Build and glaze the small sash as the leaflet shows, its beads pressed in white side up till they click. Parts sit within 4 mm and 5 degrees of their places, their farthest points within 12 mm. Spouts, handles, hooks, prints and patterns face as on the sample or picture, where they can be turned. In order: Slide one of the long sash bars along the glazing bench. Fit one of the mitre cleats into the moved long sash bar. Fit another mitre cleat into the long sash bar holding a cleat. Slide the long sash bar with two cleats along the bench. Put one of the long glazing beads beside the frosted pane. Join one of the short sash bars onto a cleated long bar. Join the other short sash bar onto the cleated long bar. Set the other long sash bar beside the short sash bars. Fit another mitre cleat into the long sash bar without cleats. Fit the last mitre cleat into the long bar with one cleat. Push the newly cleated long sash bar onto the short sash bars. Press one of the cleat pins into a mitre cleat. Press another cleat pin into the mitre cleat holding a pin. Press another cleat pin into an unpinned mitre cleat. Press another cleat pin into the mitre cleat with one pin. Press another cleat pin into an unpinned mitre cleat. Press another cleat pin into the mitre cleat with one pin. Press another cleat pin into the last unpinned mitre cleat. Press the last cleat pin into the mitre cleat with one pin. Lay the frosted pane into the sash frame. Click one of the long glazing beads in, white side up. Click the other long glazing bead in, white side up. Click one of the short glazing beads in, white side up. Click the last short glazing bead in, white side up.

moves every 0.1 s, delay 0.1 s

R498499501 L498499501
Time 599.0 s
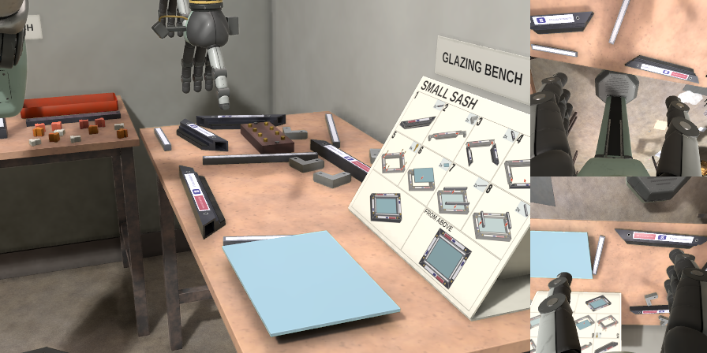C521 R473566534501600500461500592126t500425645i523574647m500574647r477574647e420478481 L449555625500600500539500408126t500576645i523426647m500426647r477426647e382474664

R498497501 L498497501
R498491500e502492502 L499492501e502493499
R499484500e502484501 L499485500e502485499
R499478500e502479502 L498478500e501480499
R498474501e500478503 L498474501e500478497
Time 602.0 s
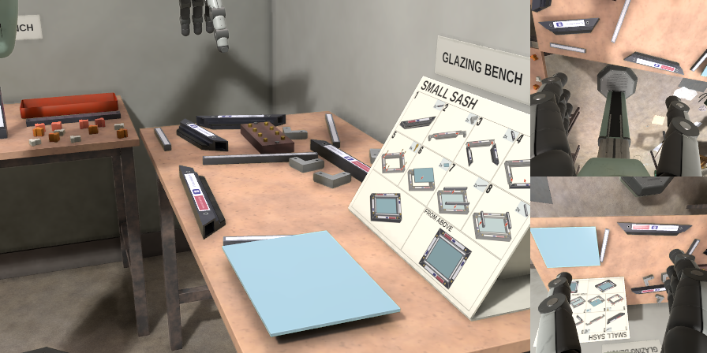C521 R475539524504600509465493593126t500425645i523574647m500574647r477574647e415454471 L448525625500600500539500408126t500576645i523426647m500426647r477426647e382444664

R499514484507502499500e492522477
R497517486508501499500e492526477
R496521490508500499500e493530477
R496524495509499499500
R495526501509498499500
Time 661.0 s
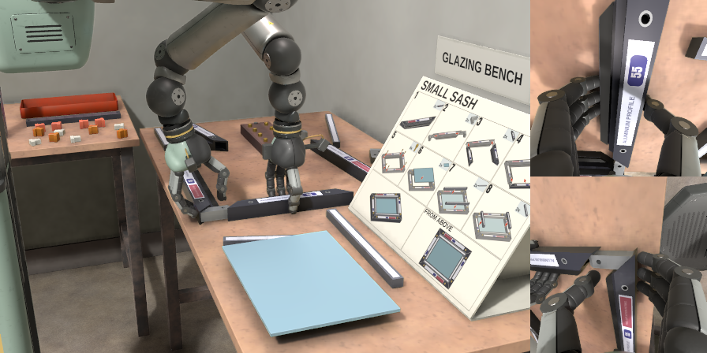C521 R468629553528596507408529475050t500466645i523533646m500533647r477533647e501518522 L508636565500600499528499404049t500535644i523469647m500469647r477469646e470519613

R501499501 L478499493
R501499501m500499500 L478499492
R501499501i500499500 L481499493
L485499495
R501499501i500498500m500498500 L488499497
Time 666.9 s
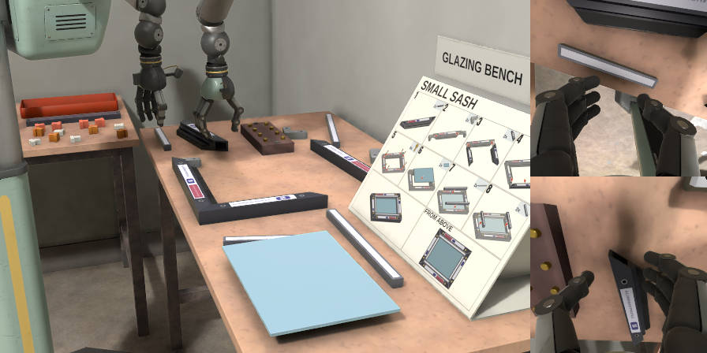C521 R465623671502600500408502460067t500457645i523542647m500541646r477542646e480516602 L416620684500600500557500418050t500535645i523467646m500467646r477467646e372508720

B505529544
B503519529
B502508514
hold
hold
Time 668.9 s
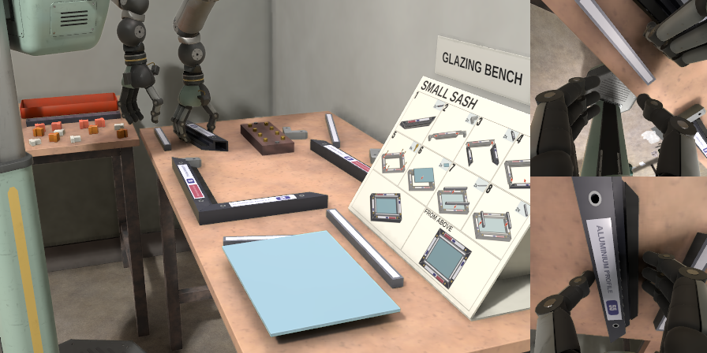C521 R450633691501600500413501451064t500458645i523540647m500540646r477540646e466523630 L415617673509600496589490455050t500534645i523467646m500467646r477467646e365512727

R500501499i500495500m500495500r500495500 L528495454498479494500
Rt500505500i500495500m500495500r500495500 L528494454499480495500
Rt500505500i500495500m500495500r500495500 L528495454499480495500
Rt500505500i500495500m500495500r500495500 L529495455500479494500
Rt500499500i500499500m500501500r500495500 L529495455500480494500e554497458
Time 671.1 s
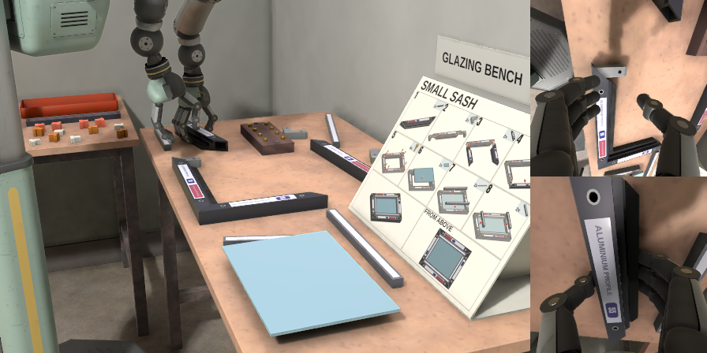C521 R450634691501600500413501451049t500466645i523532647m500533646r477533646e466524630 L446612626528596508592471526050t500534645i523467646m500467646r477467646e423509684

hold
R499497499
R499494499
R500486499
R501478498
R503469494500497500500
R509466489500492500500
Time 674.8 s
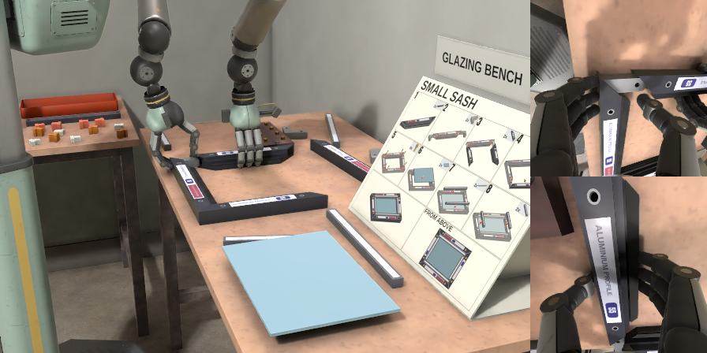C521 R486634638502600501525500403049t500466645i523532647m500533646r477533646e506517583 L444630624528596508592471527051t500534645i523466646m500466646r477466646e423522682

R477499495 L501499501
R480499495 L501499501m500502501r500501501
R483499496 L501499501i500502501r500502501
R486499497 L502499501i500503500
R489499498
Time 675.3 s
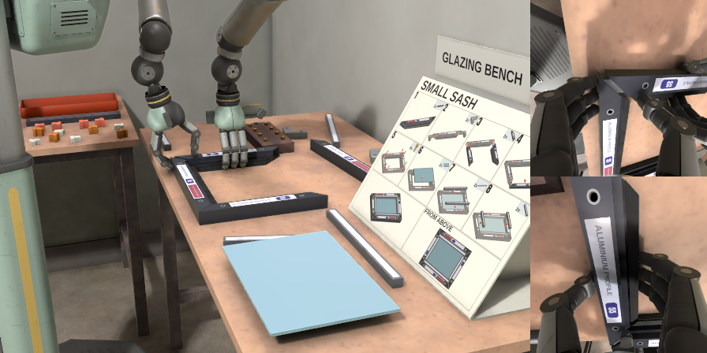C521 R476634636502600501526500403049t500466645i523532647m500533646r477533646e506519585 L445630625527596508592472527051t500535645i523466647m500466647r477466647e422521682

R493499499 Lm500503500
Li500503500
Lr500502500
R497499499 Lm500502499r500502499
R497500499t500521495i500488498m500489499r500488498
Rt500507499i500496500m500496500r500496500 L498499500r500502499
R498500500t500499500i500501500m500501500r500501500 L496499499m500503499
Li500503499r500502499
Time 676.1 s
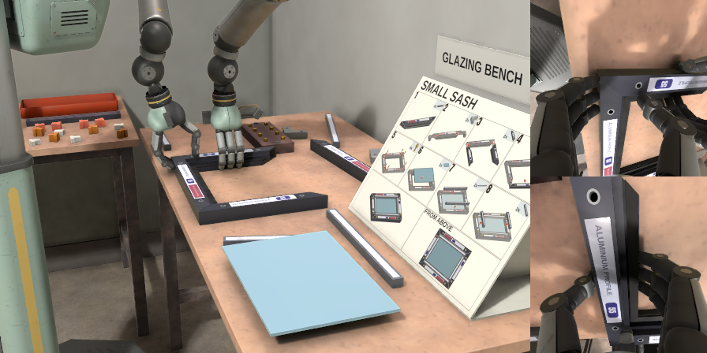C521 R475634635501600501526500403050t500466645i523533647m500533647r477533647e505519585 L445630625528596508592471527050t500535645i523467647m500467647r477467647e422522682

R499498500i500501500m500501500r500501500 L498498499i500502499m500501500r500501500
R499489499t500499500i500501500m500501500r500501500 L498493500i500500499m500499501r500499501
R500479499t500498500i500503500m500503500r500503500 L499487500i500499500
R505469499500503500500t500495500i500505500m500504500r500504500 L499481500r500499500
R512466498499507500500t500498500i500502500m500501500r500501500 L498479499t500498500i500501501m500502500r500502500
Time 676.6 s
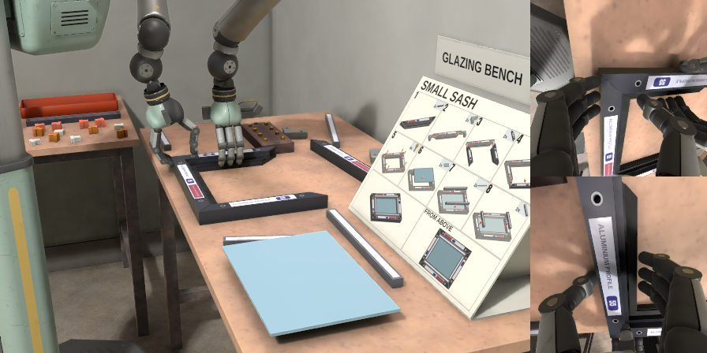C521 R475630635501600501526501403054t500463645i523535647m500535646r477535647e506517584 L444627624528596508592471527049t500535645i523468646m500467647r477467647e423520682

R526474498499514500500t500496500i500504500m500503500r500504500 L499482500t500494500i500504501m500505500r500505500
R539487496499521500500t500496500i500505500m500505500r500505500 L499488500i500505500m500506500r500505500
R548495495500525500500t500496500e506494480 Lt500494500i500505500m500506500r500505500
R551498495500527500500e505498483 L499498500t500494500i500506500m500506500r500505500
R551499495499528500500e503502486 Lt500497499i500502499m500502499r500502499e500497500
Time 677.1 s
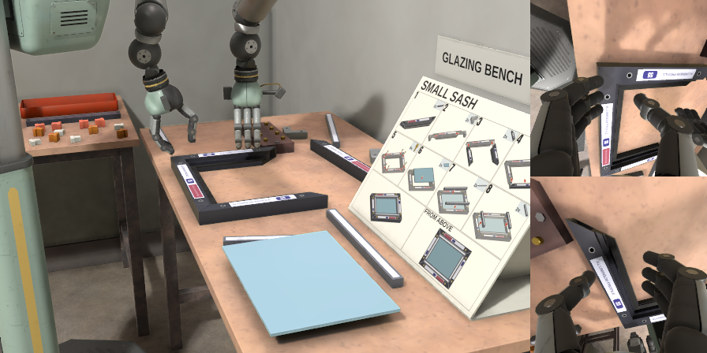C521 R491619633501600500495500400065t500458645i523541647m500541646r477541647e509509574 L444619624528596508592471527039t500529645i523472647m500473647r477472647e423515683

R550500495499528500500 Lt500490497i500505499m500505499r500505499
R552499495500528499500 Lt500498500i500502500m500501500r500502500
R550499495500527499500 Lt500496499i500502500m500502500r500502500
R552499495500528500500 Lt500502501i500500501m500499500
R551499495500527500500
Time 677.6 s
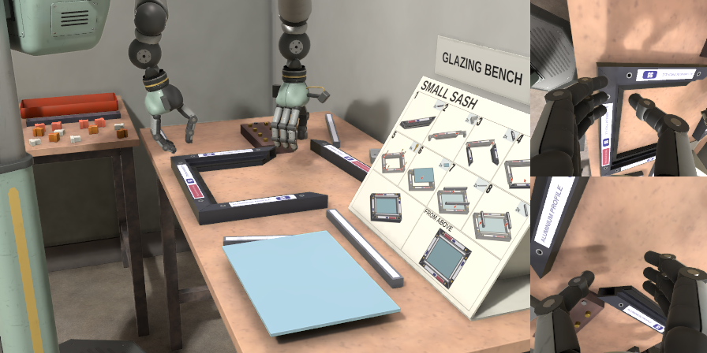C521 R523619630499600499441499420067t500457645i523542647m500542646r477542647e511512568 L444619624528596508592471527028t500523644i523477646m500477646r477477646e423514683

R550500494499527500500
R549500495499527500500
R542503496500523499500
R534507497500518499500
R519510498500511499500
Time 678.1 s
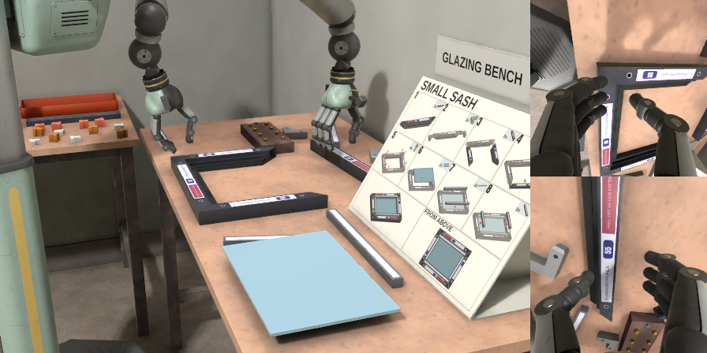C521 R548620627498600499412498453067t500457645i523542647m500542646r477542647e509516574 L444619624528596508592471527030t500524645i523477647m500477646r477477646e423514683

R507510499
R501506499500501499500
hold
hold
hold
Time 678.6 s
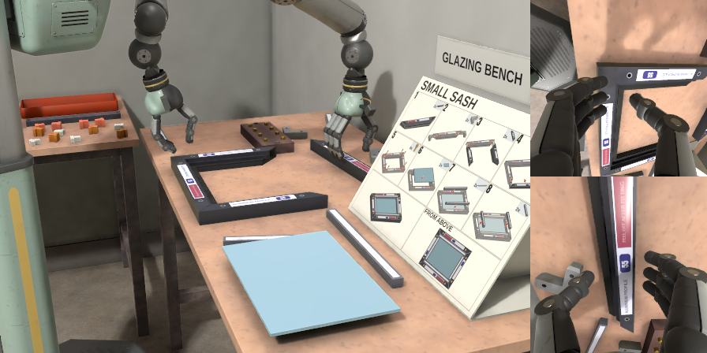C521 R553624626498600499407498462067t500457645i523542647m500542646r477542647e507520579 L444619624528596508592471527030t500524645i523477647m500477646r477477646e423514683

hold
R498499500
hold
hold
R498498500
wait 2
R499509498500502500500
R499519497t500501500i500499500m500498500r500498500
R498521498500501500500t500503500m500499500r500499500
R499515500t500507500i500497500m500496500r500496500
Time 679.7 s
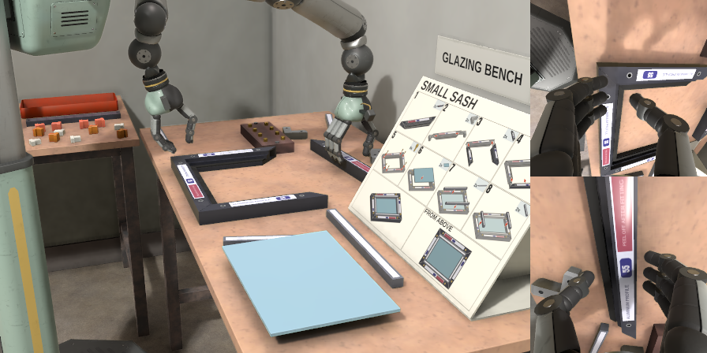C521 R554629626498600499407498464067t500457645i523542647m500541646r477542647e506523581 L444619624528596508592471527030t500524645i523477647m500477646r477477646e423514683

R498508499t500503500m500497500r500497500
R498502500t500505500i500495500m500495500r500495500 L498499500
R498500499t500505500i500495500m500495500r500495500
R497500499i500495500m500495500r500495500
Rt500501500i500495500m500495500r500495500
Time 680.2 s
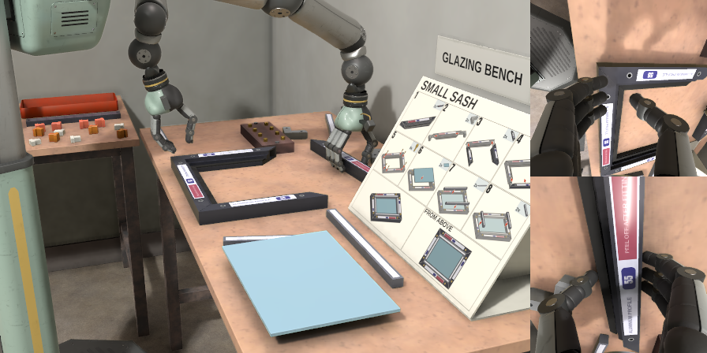C521 R554634626498600499407498464056t500463645i523537647m500536646r477536647e505527583 L444619624528596508592471527030t500524645i523477647m500477646r477477646e423514683

Rt500499500i500495500m500495500r500495500
Ri500494500m500501500r500501500
Ri500498500m500501500r500501500
Rt500512498i500496499m500495499r500495499
Rt500522495i500490498m500489498r500488498
Rt500529491i500486496m500485497r500485497
R498499499t500527492i500485496
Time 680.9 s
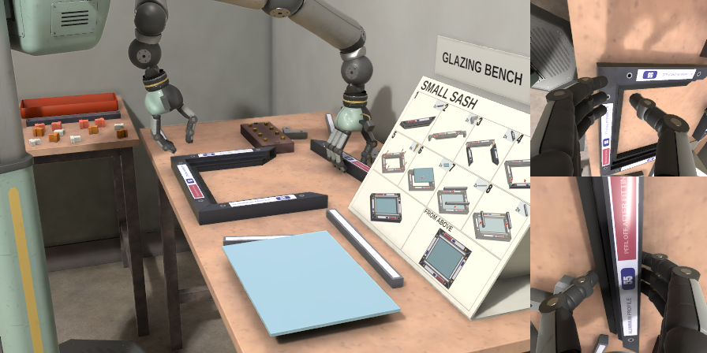C521 R554634626498600499407498464049t500465644i523532647m500532646r477532646e505527583 L444619624528596508592471527030t500524645i523477647m500477646r477477646e423514683

Rt500528492i500485496m500485497r500485497
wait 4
R498498498
hold
R498499498
R497499499
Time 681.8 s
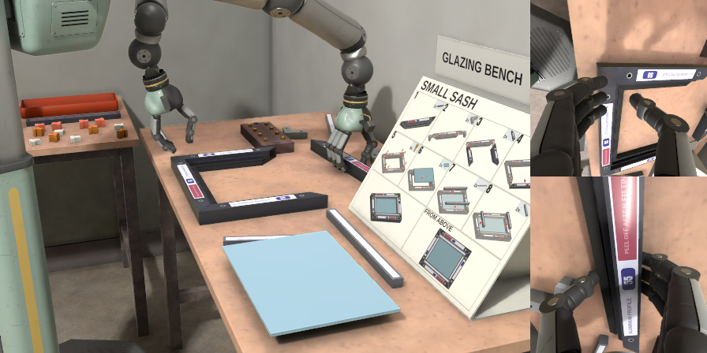C521 R554634626498600499407498464049t500465644i523532647m500532646r477532646e505527583 L444619624528596508592471527030t500524645i523477647m500477646r477477646e423514683

hold
hold
R498497500 L497499504499500503500
R498493500 L495499508498500507500
R498484500 L493499513497500511500
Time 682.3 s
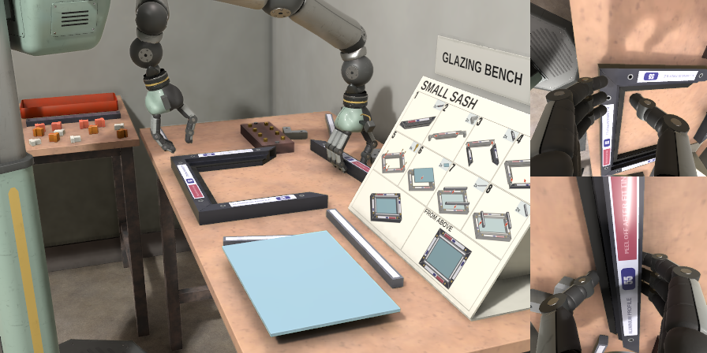C521 R554633625498600499407498464049t500465644i523532647m500532646r477532647e505526582 L443619626523597506593476527030t500524645i523477647m500476646r477477646e422514685

R497475500500499499500 L491499515496499513500
R491467501500492499500 L492498514496499512500
R483466502500483500500 L493498511497500511500
R476476504500473500500 L495499508498500508500
R469489505500466501500e503484496 L496499505499500504500
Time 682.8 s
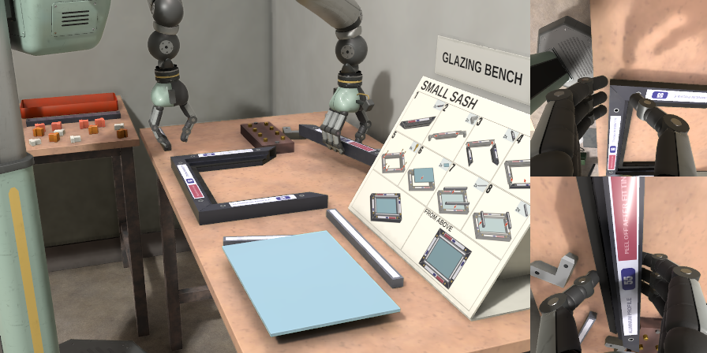C521 R549621626499600499415499448049t500465644i523532647m500532646r477532647e509517575 L440619632503600501596497529030t500524645i523477647m500476646r477477646e417513693

R465496507500462501500e501485499 L498499502499500502500
R465498507500462500500
R465499507500461500500
R466498507500462500500 L499499500
R465499507500461501500
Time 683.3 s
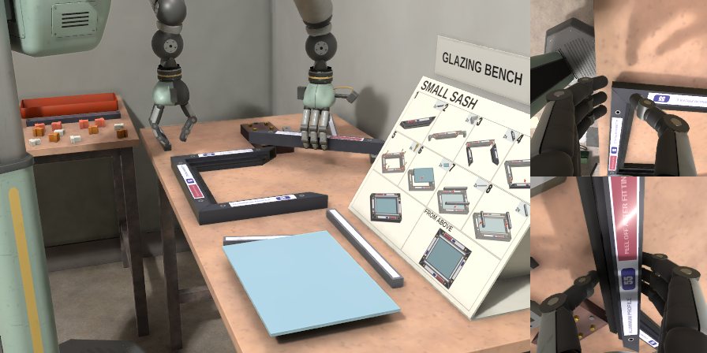C521 R532620631500600498470498405049t500465644i523532647m500532646r477532647e510510572 L439619633500600500596500529030t500524645i523477647m500476646r477477646e416513694

R465498507500461501500 L498500500
R465498507500461500500
R466499507500462500500
R465499507500461501500e497498511
R466499507500462500500e497500511
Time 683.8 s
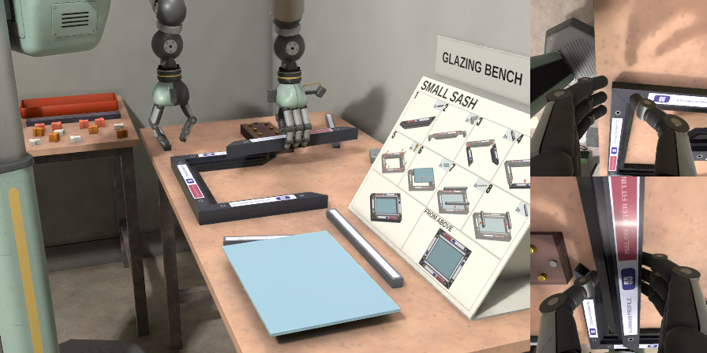C521 R513621635501600498543498410049t500465644i523532647m500532646r477532647e509505576 L439619633500600500596500529030t500524645i523477647m500476646r477477646e416513694

R466499507500461500500e497497512
R465499507500461500500
R466499507500462500500e495499515
R467498507500463500500e496505512
R471498505500468501500
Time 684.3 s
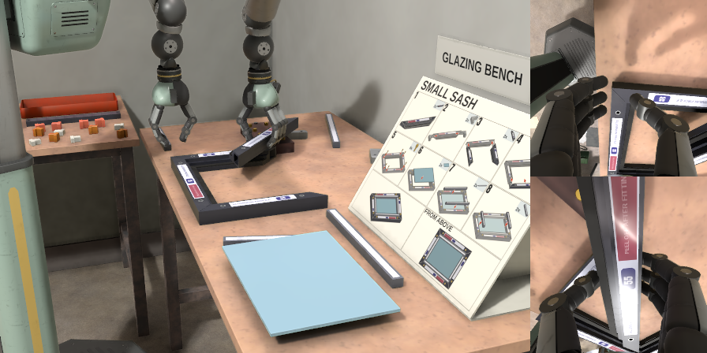C521 R495621639502600499592498462049t500465644i523532647m500532646r477532647e507504582 L439619633500600500596500529030t500524645i523477647m500476646r477477646e416513694

R477498504500474501500
R484499503500482500500
R490499502500490500500
R495498501500495500500
hold
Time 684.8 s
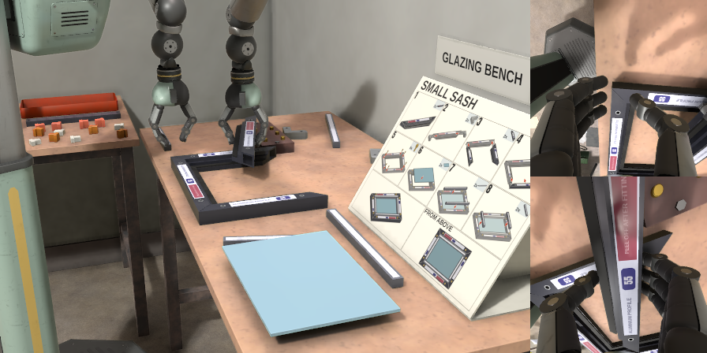C521 R486622641502600500600498498049t500465644i523532647m500532646r477532647e505504587 L439619633500600500596500529030t500524645i523477647m500476646r477477646e416513694

hold
R499498499
hold
R499498500
hold
hold
R499498500
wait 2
B503501498
B510502492
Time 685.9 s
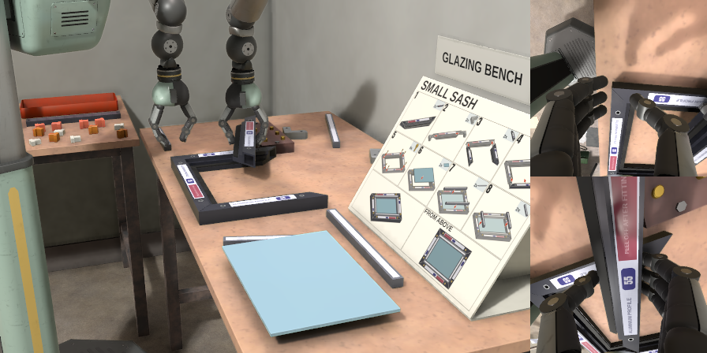C521 R486622641502600500600498498049t500465644i523532647m500532646r477532647e505504587 L439619633500600500596500529030t500524645i523477647m500476646r477477646e416513694

B521503484
B532505477
B541506471
B545506467
B548506465
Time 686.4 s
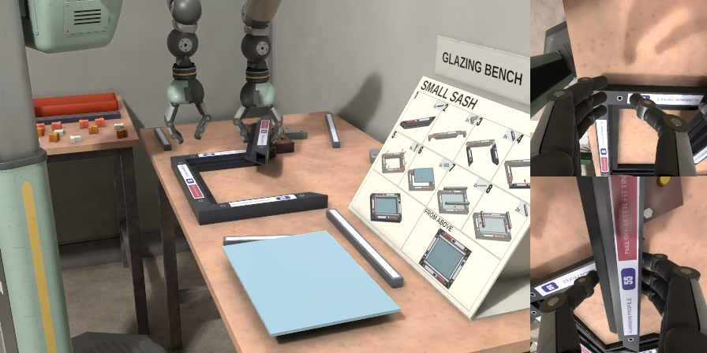C521 R498622643502600500600498492049t500465644i523532647m500532646r477532647e513504589 L451619639500600500598500522030t500524645i523477647m500476646r477477646e432513701

B546506466
B543506468
B536505473
B527504480
B517503487
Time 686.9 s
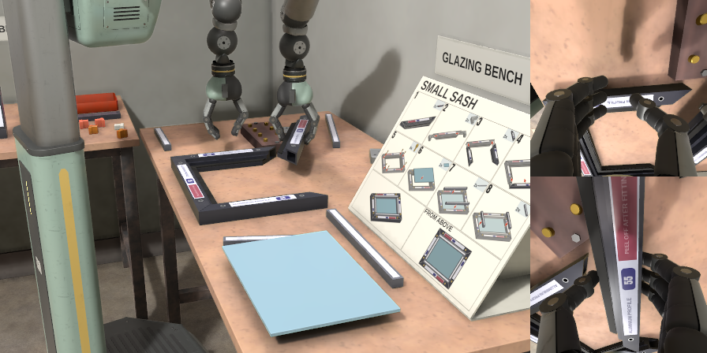C521 R521622646502600499598498480049t500465644i523532647m500532646r477532647e529504589 L473619647500600500599500510030t500524645i523477647m500476646r477477646e462513710

hold
hold
hold
hold
hold
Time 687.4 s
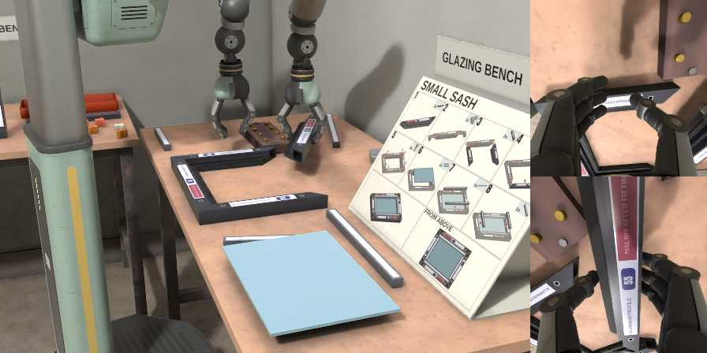C521 R524621645502600500597498477049t500465644i523532647m500532646r477532647e532504588 L476619647500600500600500508030t500524645i523477647m500476646r477477646e467513712

hold
hold
hold
hold
hold
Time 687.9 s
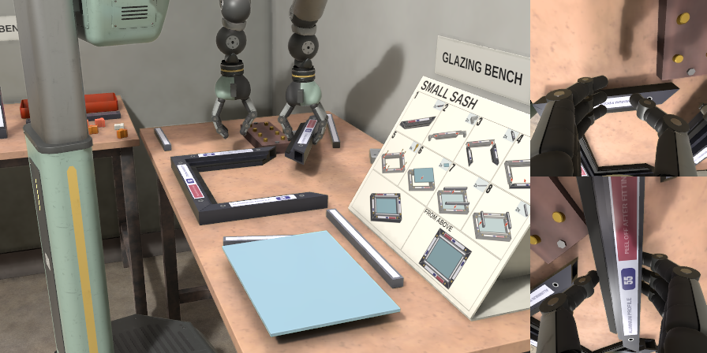C521 R524622645502600499597498477049t500465644i523532647m500532646r477532647e532504589 L477619648500600500600500508030t500524645i523477647m500476646r477477646e467513712

R500506499
R502516498
R501522498
R500522500
R498517500
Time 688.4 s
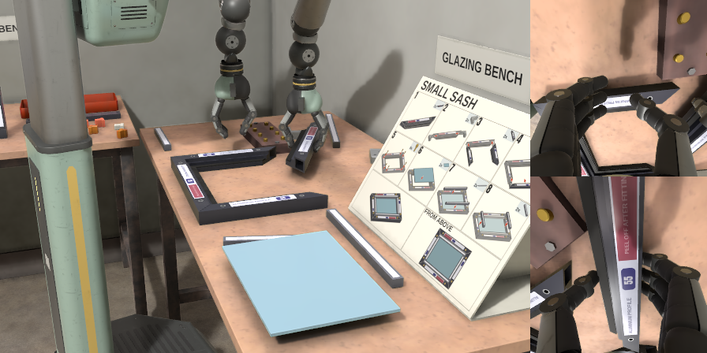C521 R525628645502600499597498477049t500465644i523532647m500532646r477532647e532508590 L477619648500600500600500508030t500524645i523477647m500476646r477477646e467513712

R498509500
R499503500
hold
hold
L505499506500494500500
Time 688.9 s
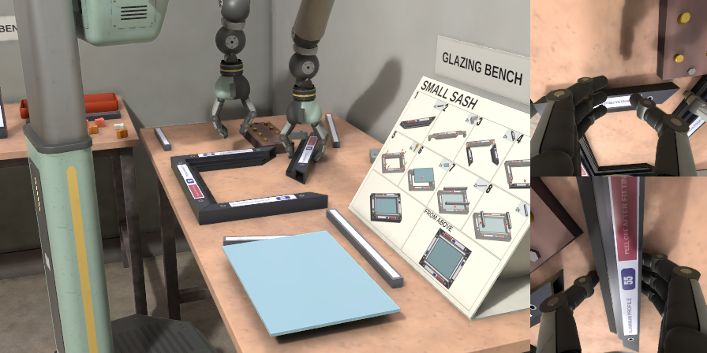C521 R525634645502600499597498477049t500465644i523532647m500532646r477532647e531513591 L477619648500600500600500508030t500524645i523477647m500476646r477477646e467513712

L513499514500487500500
L523499523500478500500
Rt500527492i500485497r500484496 L530499530500471499500
L533499533500469499500
L535499535500467500500
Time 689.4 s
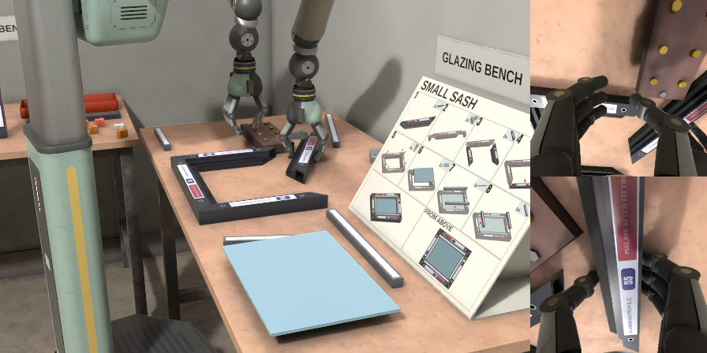C521 R525634645502600499597498477049t500465644i523532647m500532646r477532647e531513591 L486619657500600500593500538030t500524645i523477647m500476646r477477646e464513718

L535499534499467500500
L535499534500467499500
L534498534500468499500
L534498533500468499500e500502500
L534499533500468499500
